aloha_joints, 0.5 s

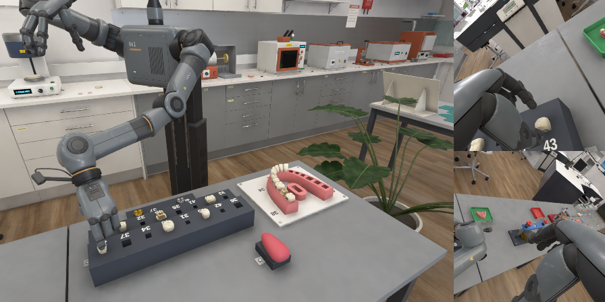R joints 106 40 -63 85 -104 94 -114, 535 67 512, 0 0 -100, 100 0 0, 96, tips 17 -13 122, 29 106 123, 6 107 125, -18 107 121. L joints 47 10 -14 43 -14 -82 86, 713 299 105, -1 0 -100, -37 -93 0, 18, tips 17 -22 124, 26 -70 125, 6 -43 75, -13 -40 67. Torso joints 801. Base. Camera 1012 770 571, -82 -37 -44, -42 91 1
[0.820, 0.180, -0.251, 0.746, -0.251, -1.431, 1.505, 0.19, 0.017, -0.022, 0.124, 0.026, -0.070, 0.125, 0.006, -0.043, 0.075, -0.013, -0.040, 0.067, 1.856, 0.702, -1.098, 1.476, -1.823, 1.638, -1.997, 1.00, 0.017, -0.013, 0.122, 0.029, 0.106, 0.123, 0.006, 0.107, 0.125, -0.018, 0.107, 0.121, 0.801, 0.000, 0.000, 0.000]

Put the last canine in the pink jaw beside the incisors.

[0.832, 0.167, -0.270, 0.646, -0.249, -1.352, 1.547, 0.07, 0.017, -0.030, 0.124, 0.024, -0.061, 0.125, 0.006, -0.044, 0.075, -0.013, -0.040, 0.066, 1.856, 0.701, -1.098, 1.476, -1.823, 1.638, -1.997, 1.00, 0.017, -0.013, 0.122, 0.029, 0.106, 0.124, 0.006, 0.107, 0.125, -0.018, 0.107, 0.121, 0.802, 0.000, 0.000, 0.000]
